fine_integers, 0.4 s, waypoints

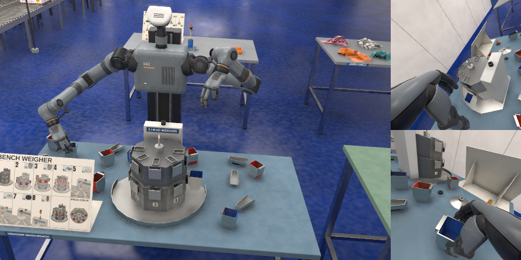R 385 -446 787, -14 33 -93, 93 36 -1, 48, tips 17 14 124, 26 79 124, 6 78 125, -13 40 65. L 470 281 1154, 1 1 -100, -86 51 0, 69, tips 17 -4 124, 27 -89 125, 6 -89 125, -13 -40 67. Base. Camera 1945 265 1865, -86 -3 -51, -6 100 5
38542,-44591,78711,-15977,-23241,-2831,4764,1681,1434,12352,2644,7863,12447,560,7832,12461,-1316,4037,6466,46958,28055,115424,-15538,27183,99,6913,1697,-359,12366,2743,-8919,12486,560,-8924,12459,-1312,-4046,6667,0,0,0

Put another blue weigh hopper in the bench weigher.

39116,-43709,82929,-15979,-23241,-2834,3198,1869,3470,12051,2544,6762,12350,560,6737,12261,-1319,4037,6033,46964,28063,115421,-15538,27183,99,6943,1712,-375,12357,2764,-8889,12485,560,-8894,12462,-1316,-4045,6677,-1,0,-3
